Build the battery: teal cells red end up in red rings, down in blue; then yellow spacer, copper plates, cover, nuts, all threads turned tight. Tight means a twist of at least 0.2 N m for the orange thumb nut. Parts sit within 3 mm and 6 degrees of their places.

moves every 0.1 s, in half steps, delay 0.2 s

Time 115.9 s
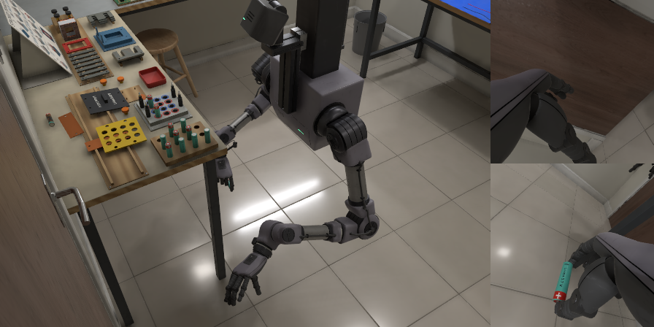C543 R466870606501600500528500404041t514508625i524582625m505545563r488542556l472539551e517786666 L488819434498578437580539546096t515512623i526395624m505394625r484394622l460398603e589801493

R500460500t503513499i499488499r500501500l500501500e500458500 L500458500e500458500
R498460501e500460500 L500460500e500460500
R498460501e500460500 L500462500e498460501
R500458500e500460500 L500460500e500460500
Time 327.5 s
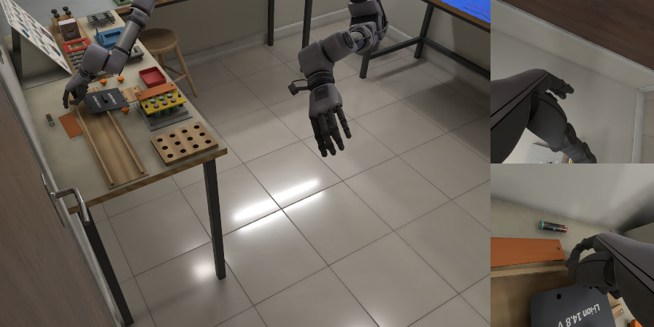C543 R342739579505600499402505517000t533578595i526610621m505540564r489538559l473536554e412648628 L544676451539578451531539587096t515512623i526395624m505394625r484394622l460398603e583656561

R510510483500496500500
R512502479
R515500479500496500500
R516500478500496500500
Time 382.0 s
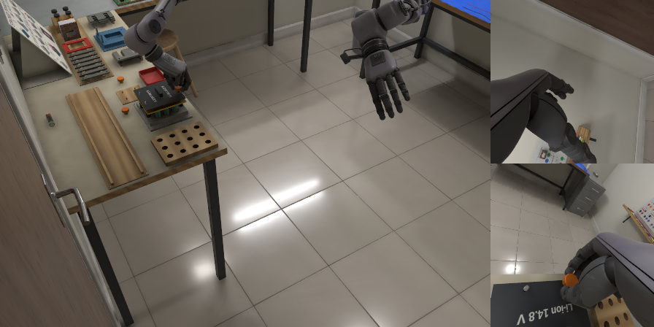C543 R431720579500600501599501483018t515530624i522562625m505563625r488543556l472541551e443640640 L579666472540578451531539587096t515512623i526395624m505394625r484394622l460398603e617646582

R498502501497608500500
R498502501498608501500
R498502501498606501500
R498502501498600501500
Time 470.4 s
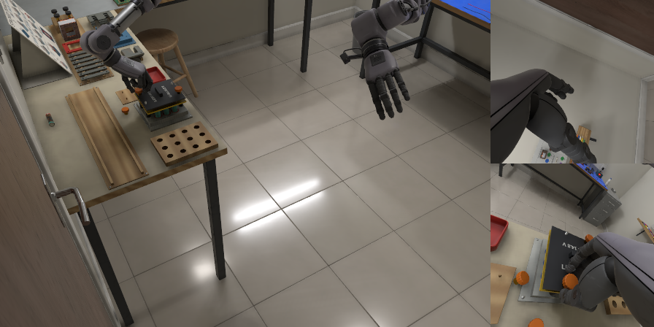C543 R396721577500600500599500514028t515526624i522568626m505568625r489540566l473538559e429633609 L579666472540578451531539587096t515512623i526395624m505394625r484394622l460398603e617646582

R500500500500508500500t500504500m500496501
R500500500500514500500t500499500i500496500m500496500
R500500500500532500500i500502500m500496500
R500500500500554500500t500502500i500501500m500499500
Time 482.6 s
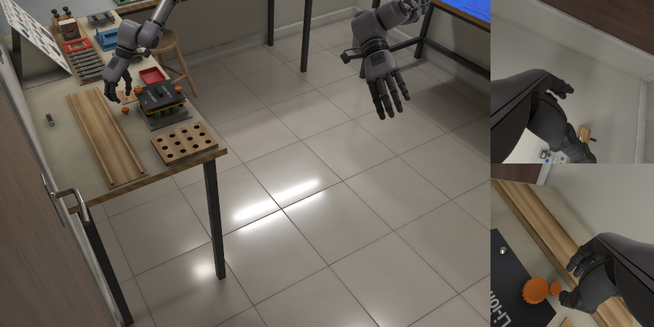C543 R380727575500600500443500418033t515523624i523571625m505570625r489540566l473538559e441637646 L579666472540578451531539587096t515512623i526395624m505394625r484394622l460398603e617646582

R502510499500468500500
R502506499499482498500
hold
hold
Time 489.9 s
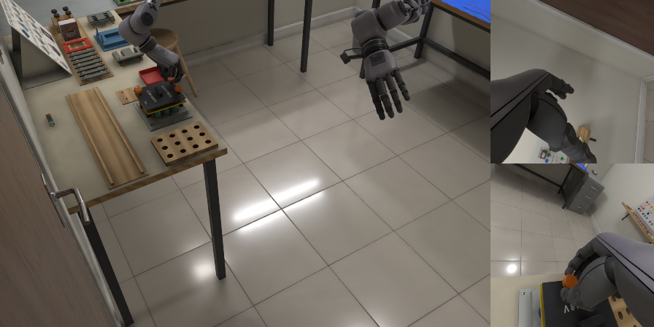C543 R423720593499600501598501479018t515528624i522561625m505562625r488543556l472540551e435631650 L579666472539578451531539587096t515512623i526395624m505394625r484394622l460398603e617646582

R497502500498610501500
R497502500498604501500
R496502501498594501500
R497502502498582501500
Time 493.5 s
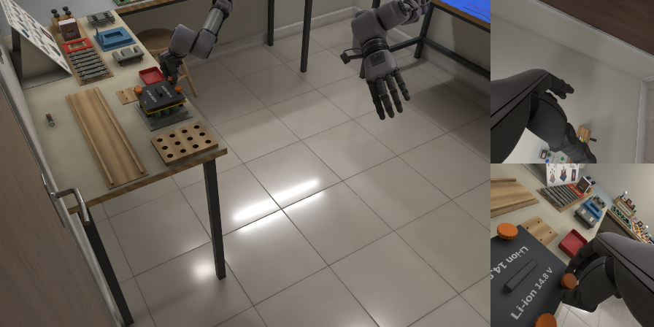C543 R422721593501600500432500573023t514526624i522564625m505563625r488543556l472540551e478649640 L579666471540578451531539587096t515512623i526395624m505394625r484394622l460398603e617646582

R500498497498388501500t500501501
R502496499498384501500
R502496499498386501500t500501500
R502496499497386500500
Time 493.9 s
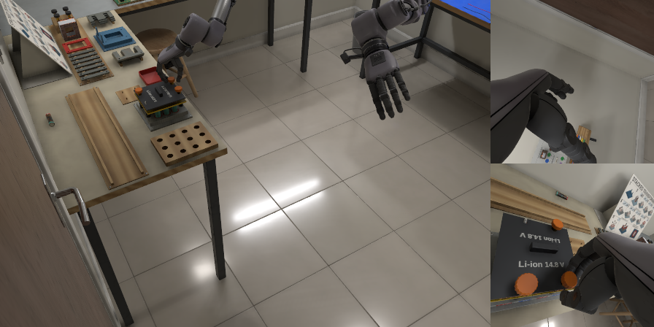C543 R423721593500600501401501489027t514525624i522567625m505565625r488543556l472540551e480640663 L579666472540578451531539587096t515512623i526395624m505394625r484394622l460398603e617646582

R502496499497394500500i500497499
R502496499497404500500
R502496499497414500500i500496499
R500496500498422501500
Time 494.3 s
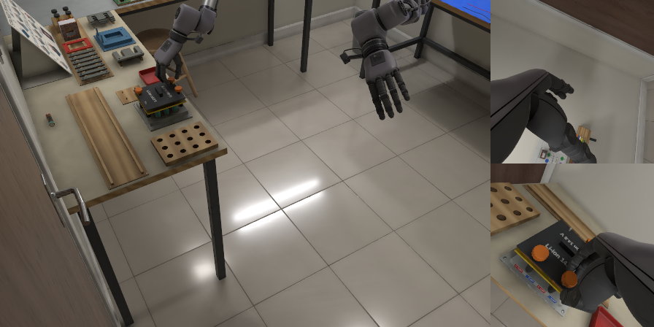C543 R423721593501600501436501423027t514525624i522567625m505566625r488543556l472540551e467630674 L579666472540578451531539587096t515512623i526395624m505394625r484394622l460398603e617646582

R500496500498424501500i500496499
R501498502499426498500i500496499
R501500502499430498500i500495499
R501500502500428500500
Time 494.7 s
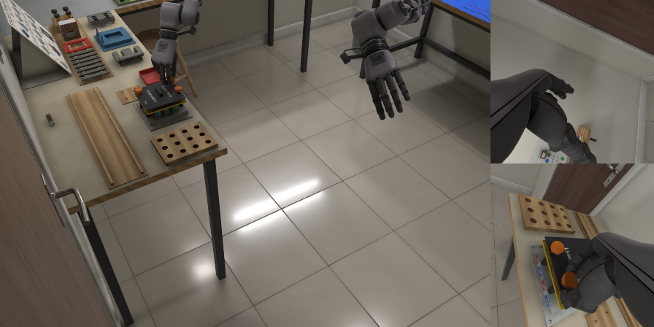C543 R422720593499600501481500402027t514525624i522566625m505566625r488543556l472540551e456625676 L579666471540578451531539587096t515512623i526395624m505394625r484394622l460398603e617646582

R501500502502426499500
R501498504502416499500
R500498503500406497500i500495499
R498498501500396497500
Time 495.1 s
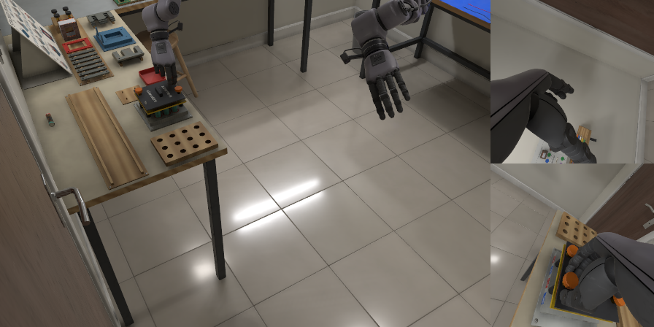C543 R422721593499600500535501406026t514525624i522566625m505566625r488543556l472540551e439619672 L579666471540578451531539587096t515512623i526395624m505394625r484394622l460398603e617646582

R498498501502394499500
R498500501502388499500
R497500500502390499500
R497500500503390500500i500498500
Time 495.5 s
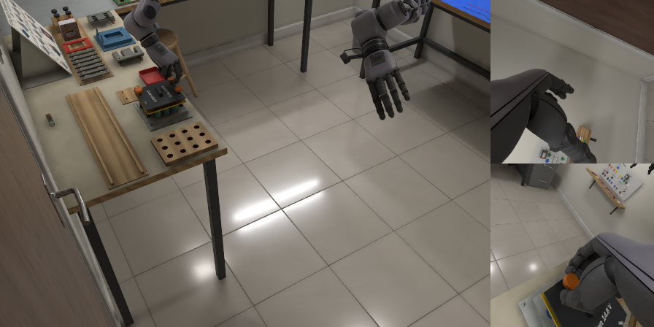C543 R423720593499600499591500459025t514525624i522564624m505566625r488543556l472540551e432623659 L579666472540578451531539587096t515512623i526395624m505394625r484394622l460398603e617646582

R497500500504392502500
R498500497504408502500
R499500498504428502500i500499500
R497500500504458502500
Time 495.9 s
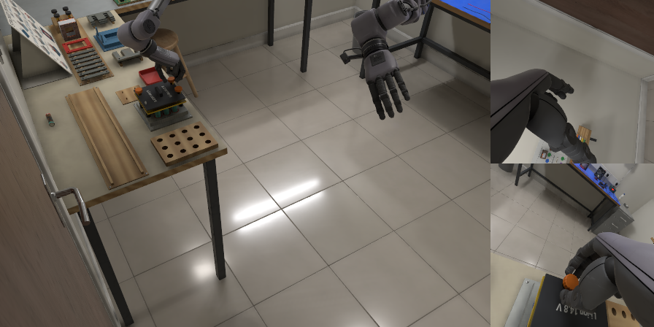C543 R422720593501600498593500536025t514525624i522563625m505566625r488543556l472540551e439637643 L579666472540578451531539587096t515512623i526395624m505394625r484394622l460398603e617646582

hold
Ri500500499
R500500500i500500499
Rt501500500i500501500m500499500r500497510l501497509
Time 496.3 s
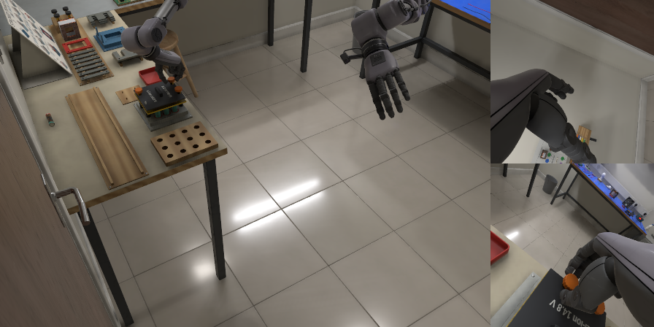C543 R422720593500600500581500559025t514525624i522563625m505566625r488543556l472540551e445642636 L579666472540578451531539587096t515512623i526395624m505394625r484394622l460398603e617646582

R502498499500502500500t501503501i500503501m500496500
R500498497500504500500i500503501
R499500498500506500500t500504500m500495500r500500503
R500500500500512500500t500505500m500501500
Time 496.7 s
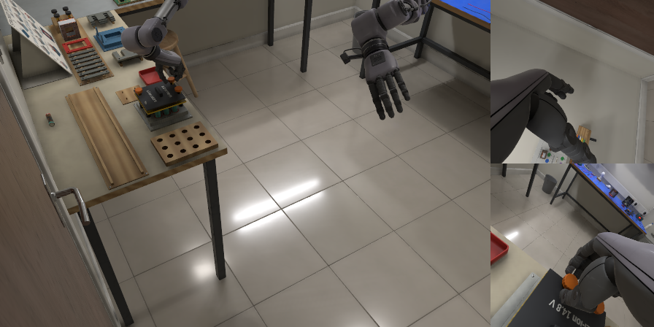C543 R422720593500600500581500558024t515526624i522565625m505564625r489540564l473537559e445642636 L579666472540578451531539587096t515512623i526395624m505394625r484394622l460398603e617646582

R498500501500530500500t500505500
R498500501500552500500t500504499i500498500m500497499l500501499
R500500503500580500500t501507498i500496499m500493498r500500498l500500498
R502500503500604500500t502507498r500500497l500500497
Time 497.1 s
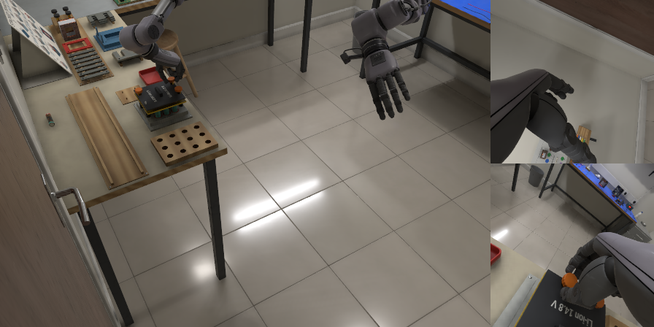C543 R422720593500600500592500538022t514529625i522567625m505565626r489540566l473537560e441639640 L579666471540578451531539587096t515512623i526395624m505394625r484394622l460398603e617646582

R501500504498614501500t502509498i500496499m500493498
R501500504497616500500r500500497l500500497
R501500504499620498500r500500497
R502500503499616498500l500500498
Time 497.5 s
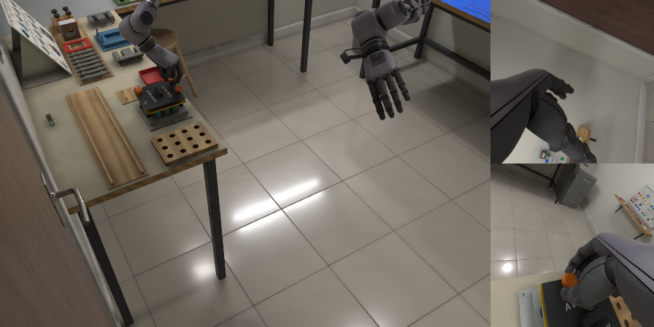C543 R422720593499600501595501469020t515529624i522565625m505563626r489540563l473537557e434630652 L579666471540578451531539587096t515512623i526395624m505394625r484394622l460398603e617646582

R502500503498606501500t502508498r500500497l500500498
R502500503498592501500
R502502503498584501500m500493497r500501497l500501498
R502500503498578501500
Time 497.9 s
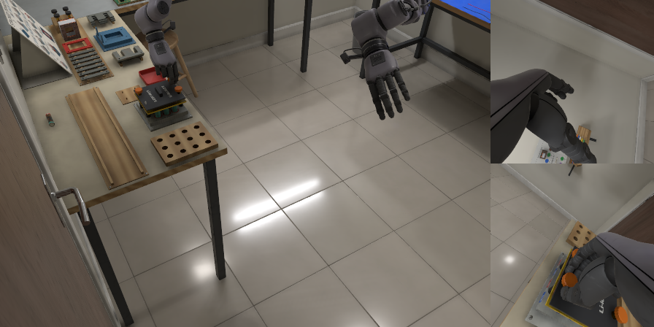C543 R422720593500600501542501409020t515530624i522565625m505563626r489540559l473537554e434619668 L579666471540578451531539587096t515512623i526395624m505394625r484394622l460398603e617646582

R504500502498576501500
R504500502498572501500r500501499l500501499
R504500502498572501500
R506500501498574501500
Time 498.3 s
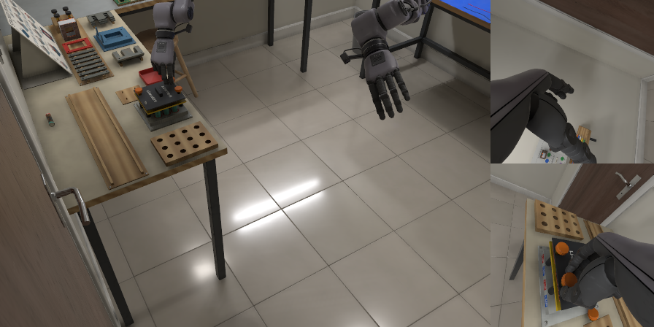C543 R422720593501600501486501401020t515530624i522565625m505563626r488541557l473538552e450623675 L579666472540578451531539587096t515512623i526395624m505394625r484394622l460398603e617646582

R504500499500574503500r500501499l500501499
R504502499501588502500
R503500498500604500500
R502500499498616501500
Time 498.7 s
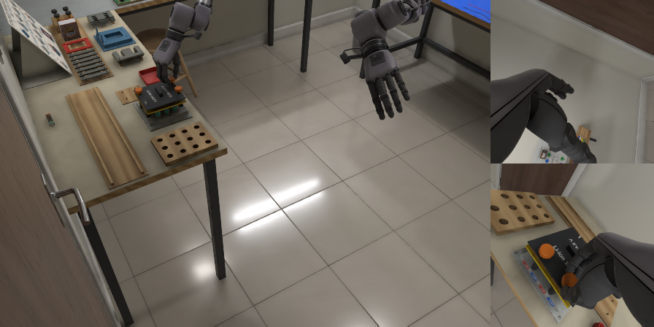C543 R423720593500600500435501424020t515530624i522565625m505563626r488542556l472539551e466630675 L579666472540578451531539587096t515512623i526395624m505394625r484394622l460398603e617646582

R502500499500618503500
R500500497501616502500
R500500497503620500500
R500500497503618500500
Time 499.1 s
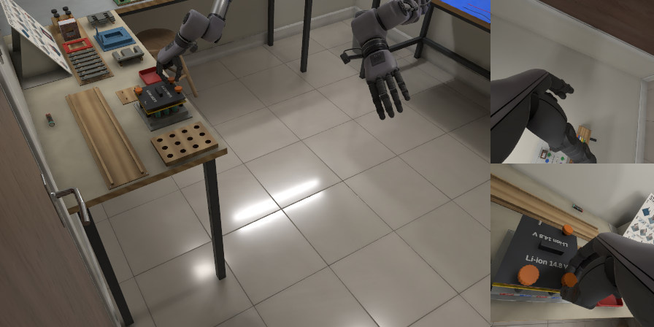C543 R423720593500600499400500499020t516530624i522565625m505563625r488542556l472540551e480639664 L579666472540578451531539587096t515512623i526395624m505394625r484394622l460398603e617646582

R500500497503614500500
R499500498502598499500
R499498498502576499500
R500498500503546500500
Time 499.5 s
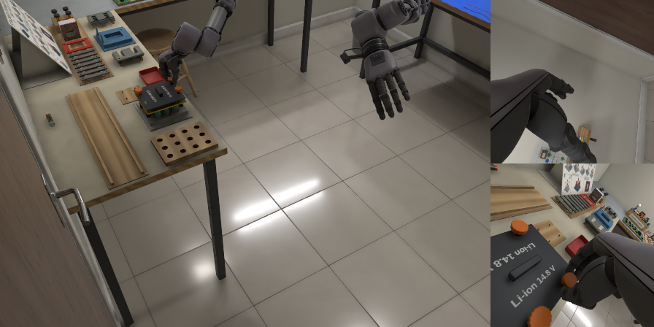C543 R423720592500600499434500575020t515529624i522565625m505563625r488542556l472540551e480648643 L579666472540578451531539587096t515512623i526395624m505394625r484394622l460398603e617646582

R499500498503520500500
Rt500508498i500498499m500495498r500501500
Rt500506499i500498500r500500501
Rm500496499l500500501
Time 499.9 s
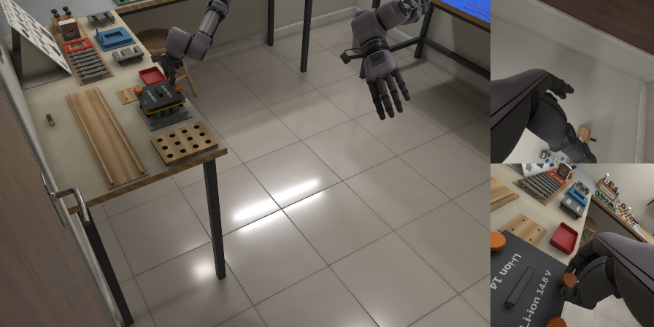C543 R422720592500600500458500591020t515529624i522565625m505562625r488543556l472540551e475650636 L579666472540578451531539587096t515512623i526395624m505394625r484394622l460398603e617646582

R500498500500498500500t500503499i500499500m500498499
R500500500500494500500t501500500i500500499m500499500r500500499l500500499
R500500500500478500500t500499500m500500499l500500499
R502500499500458500500i500501500m500501500
R502500499500432500500t500499500m500501500
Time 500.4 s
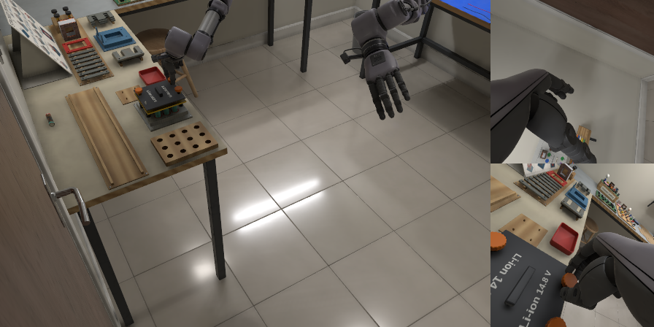C543 R422720592500600500456500590021t515528624i522565625m505563626r488542556l472540551e475650636 L579666472540578451531539587096t515512623i526395624m505394625r484394622l460398603e617646582

R502500499500410500500t500498500i500503501m500502500
R501500502498398501500i500502500m500502500
R501500502497396500500
R501500502499392498500i500499500
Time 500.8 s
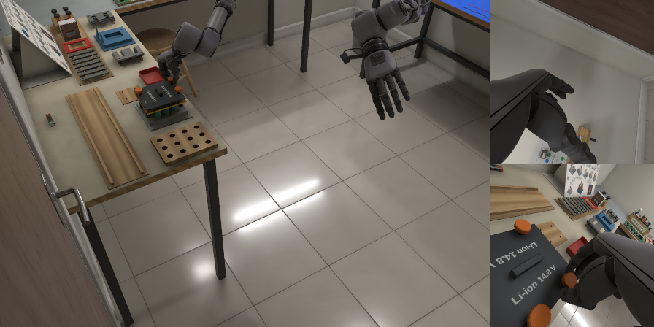C543 R423720592500600501414500551025t515527625i522567625m505565626r488542556l472540551e482646650 L579666472540578451531539587096t515512623i526395624m505394625r484394622l460398603e617646582

R501500502498392501500
R501500502497394500500i500499500m500502500r500499504l500499503
R501500502499394498500r500499505l500499504
R500498503497404500500r500499505l500499504
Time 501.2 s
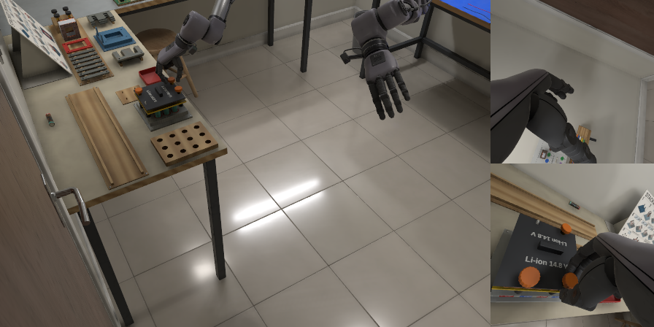C543 R423720592500600501402500482026t515526625i522567625m505566626r488542556l472540551e480639664 L579666472540578451531539587096t515512623i526395624m505394625r484394622l460398603e617646582

R500498503497416500500i500501500r500499503l500499503
R498500501499422498500r500499503l500499503
R497500500499426498500
R497500502500430500500r500500502l500500502
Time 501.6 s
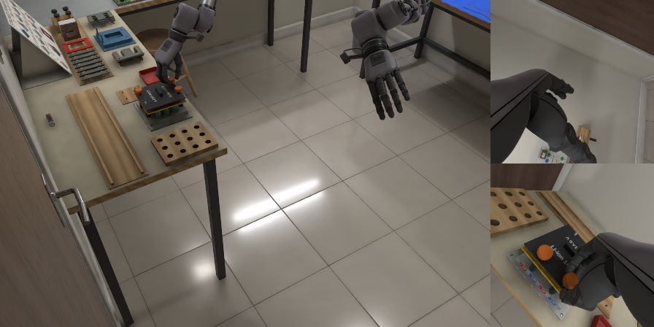C543 R423720593499600501439500421027t515526625i522568625m505568626r488541561l473538555e468630675 L579666472540578451531539587096t515512623i526395624m505394625r484394622l460398603e617646582

R498500504502430499500r500500502l500500502
R498500501502426499500r500500502
R499500498502426499500r500500502
R500500500502424499500l500500501
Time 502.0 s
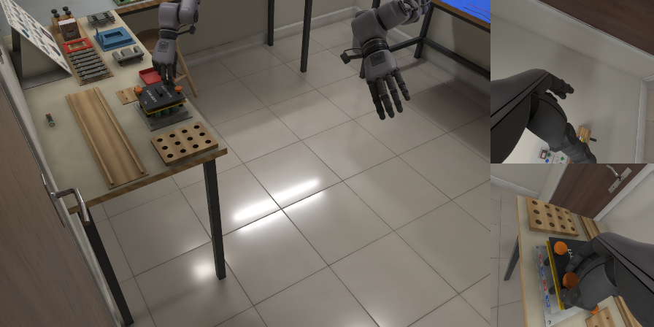C543 R423721593499600500488500401028t515526625i522568625m505568626r489540564l473538558e452624676 L579666472540578451531539587096t515512623i526395624m505394625r484394622l460398603e617646582

R500498500502414499500
R500498500500402497500
R499498498500396497500
R499498498503394498500
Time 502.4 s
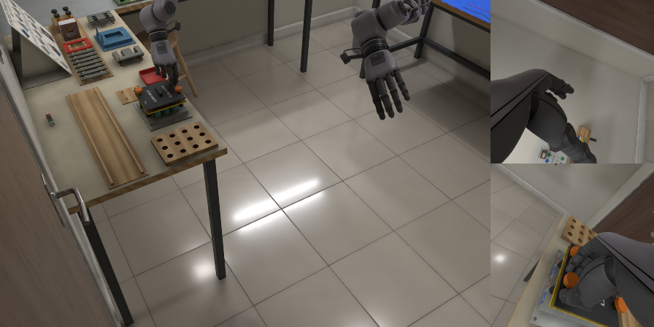C543 R423721593498600500554501416028t515526625i522568625m505568626r489540566l473538559e433619666 L579666472540578451531539587096t515512623i526395624m505394625r484394622l460398603e617646582

R500500500503392498500
R497500500503390498500
R497500500503392500500
R499500498504394502500
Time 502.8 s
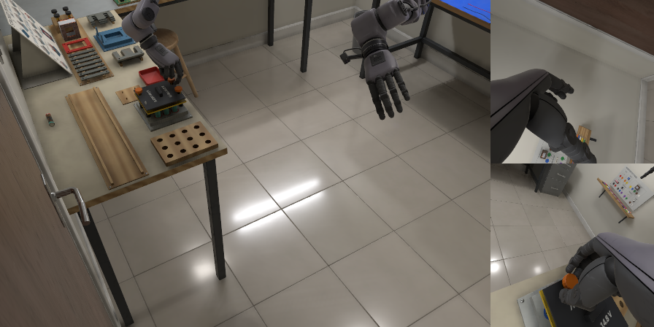C543 R423720593500600499598500479028t515526625i522568625m505568626r489540566l473538559e434631651 L579666472540578451531539587096t515512623i526395624m505394625r484394622l460398603e617646582

R500500500506410501500
R500498500506430501500
R498498501504460502500
hold
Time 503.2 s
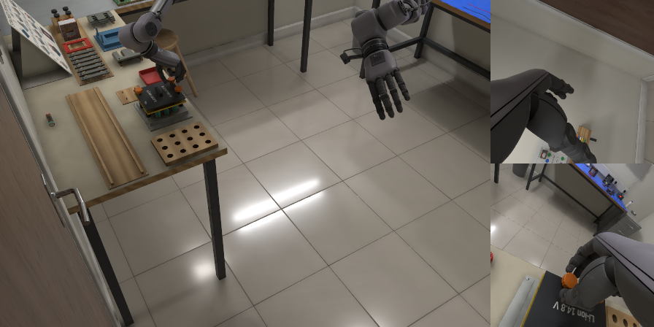C543 R423720592501600499587500549028t515526625i522568625m505568626r489540566l473538559e444641637 L579666471540578451531539587096t515512623i526395624m505394625r484394622l460398603e617646582

R498500501503498500500
hold
hold
R500500503501502502500t500502500i500499500m500498500
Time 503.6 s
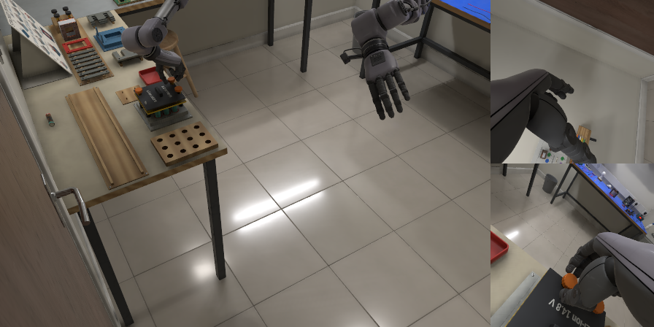C543 R422720593500600500581500559028t515526625i522568625m505568626r489540566l473538559e445642636 L579666472540578451531539587096t515512623i526395624m505394625r484394622l460398603e617646582

R498498501501504502500t500506500i500496500m500494500
R498498501500508500500i500495500
R500500500500514500500t500501500i500495500m500494500
R500500503500530500500i500495500m500499499
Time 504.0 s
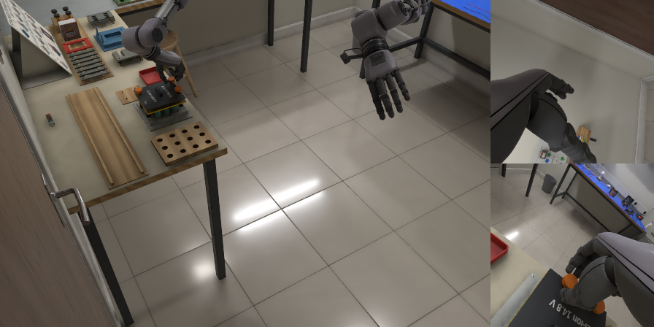C543 R422720593500600500582500557022t515528625i522566625m505565626r489540566l473538559e445642637 L579666472540578451531539587096t515512623i526395624m505394625r484394622l460398603e617646582

R501500502500554500500t500505499i500499500m500497499
R498500501498582501500t501511497i500499499m500496498r500500499l500500498
R500500500498604501500t502513497i500498499m500495498r500500497
R501500502499616498500m500494498l500500497
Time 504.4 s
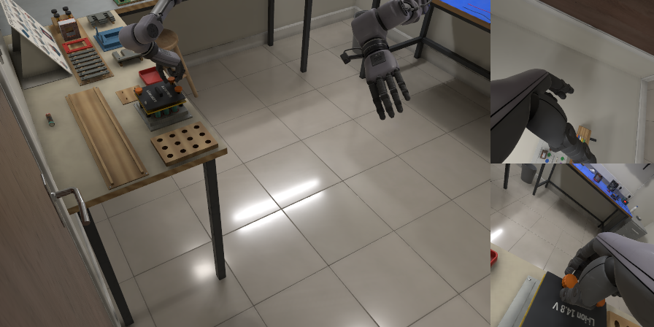C543 R422720593500600501593500536021t514527625i522563626m505564626r489540566l473538559e441639640 L579666472540578451531539587096t515512623i526395624m505394625r484394622l460398603e617646582

R501500502497618500500t502510498i500496499r500500497
R501500502497616500500r500500497l500500498
R501500502497616500500l500500498
R501500502498602501500r500500497l500500498
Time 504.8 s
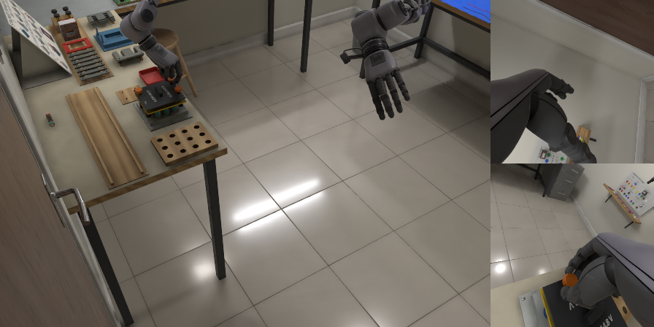C543 R422720593499600501585501447019t515530625i522564625m505564626r489541562l473538556e432622661 L579666472539578451531539587096t515512623i526395624m505394625r484394622l460398603e617646582

R502500503498592501500
R501502502498584501500r500501497l500501498
R501500502498576501500
R501500502498570501500
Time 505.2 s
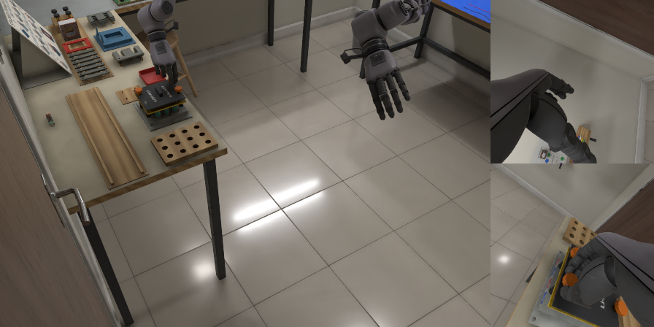C543 R423720593500600501525501403019t515530625i522564625m505564626r488541559l473538554e441620673 L579666471540578451531539587096t515512623i526395624m505394625r484394622l460398603e617646582

R501500502498570501500t500508497m500493497r500501498l500501498
R501500502500572503500
R501500502500574503500
R501500502500576503500
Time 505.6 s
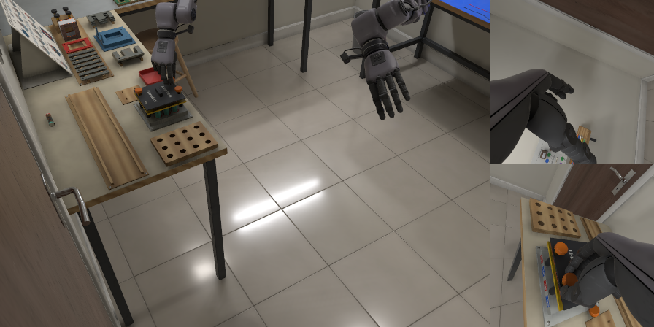C543 R423720593501600500479501402019t516530625i522565625m505564626r488542557l473539552e454625676 L579666471540578451531539587096t515512623i526395624m505394625r484394622l460398603e617646582

R501502502501588502500
R500500500501604502500
R500500500501614502500
R500500500501618502500
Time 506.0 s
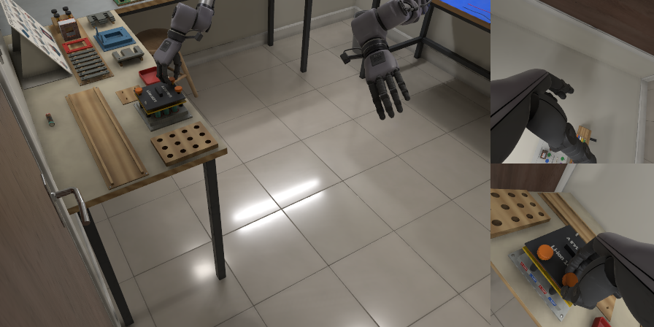C543 R423720593501600500422501438019t515530624i522565625m505564626r488542556l472540551e474634671 L579666471540578451531539587096t515512623i526395624m505394625r484394622l460398603e617646582

R498500501501618502500
R500500503501618502500
R500500503503616500500
R500500500503616500500
